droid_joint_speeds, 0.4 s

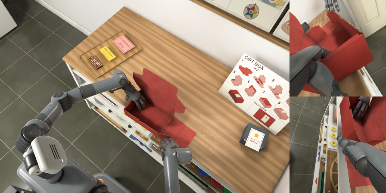R joints 7 67 -21 121 73 -67 -21, 461 -277 875, -12 -17 -98, 52 83 -21, 29, tips 60 103 74, 33 143 96, 6 153 101, -22 144 98. L joints 51 34 -47 65 93 -69 -64, 626 104 836, -2 -2 -100, -2 100 -2, 96, tips 16 11 122, 29 -104 124, 6 -105 123, -18 -104 121. Torso joints 681. Base. Camera 107 -406 2245, 37 30 -88, 59 -81 -3

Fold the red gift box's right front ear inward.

[0.89, -0.36, -0.51, -0.50, -0.09, -0.58, 0.02, 0.70, 0.003, -0.001, 0.000, 0.000, 0.000, 0.000, 0.000, 0.000, 0.000, 0.000, 0.000, 0.000, -0.01, 0.01, 0.00, 0.02, 0.00, 0.00, 0.01, 0.00, 0.000, 0.000, 0.000, 0.000, 0.000, 0.000, 0.000, 0.003, 0.001, 0.000, 0.000, 0.000, 0.000, 0.000, 0.000, 0.000]
